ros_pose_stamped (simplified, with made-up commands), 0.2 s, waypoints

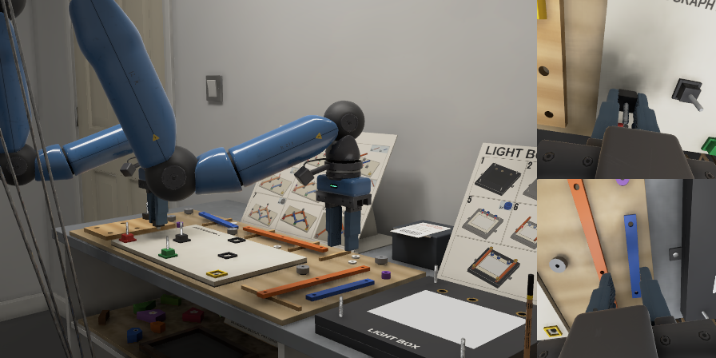R 451 -440 933, 0 0 -100, 0 -100 0, 32. L 385 109 897, 0 1 -100, -1 -100 -1, 21. Base. Camera -429 -1256 1248, 64 75 -16, 76 -65 -1
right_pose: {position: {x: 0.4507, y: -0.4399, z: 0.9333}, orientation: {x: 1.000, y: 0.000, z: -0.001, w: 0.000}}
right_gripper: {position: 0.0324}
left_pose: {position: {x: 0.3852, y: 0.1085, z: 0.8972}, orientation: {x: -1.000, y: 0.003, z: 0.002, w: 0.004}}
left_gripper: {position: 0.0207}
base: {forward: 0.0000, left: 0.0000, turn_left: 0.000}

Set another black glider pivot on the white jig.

right_pose: {position: {x: 0.4505, y: -0.4400, z: 0.9333}, orientation: {x: 1.000, y: 0.000, z: -0.001, w: 0.000}}
right_gripper: {position: 0.0328}
left_pose: {position: {x: 0.4125, y: 0.0643, z: 0.8989}, orientation: {x: -1.000, y: 0.003, z: 0.001, w: 0.001}}
left_gripper: {position: 0.0000}
